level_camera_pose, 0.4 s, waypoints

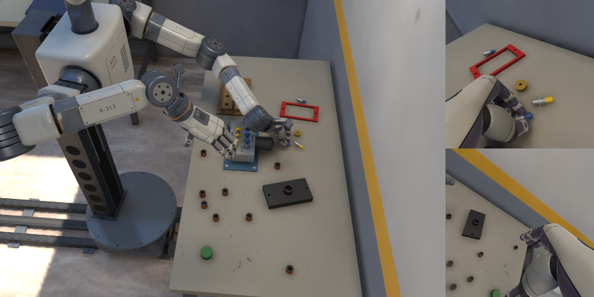R -33 772 641, 0 100 0, 99 0 -17, 96, tips 15 -12 123, 21 106 124, 4 106 125, -13 107 122, -28 104 102. L 242 1128 959, 32 93 -18, -48 0 -88, 0, tips 15 -36 124, 16 -56 125, 7 -44 69, -10 -40 61, -21 -40 55. Base. Camera 1144, 0 77 63, 100 0 0
R492693410500600500599500483096t500500500i500500500m500500500r500500500l500500500 L560782490532593482452500412000t500500500i500500500m500500500r500500500l500500500 B500500500

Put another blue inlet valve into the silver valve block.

L560779502530593477439500420001t499495499i500504499m500500497r500499498l500499499 B499500500
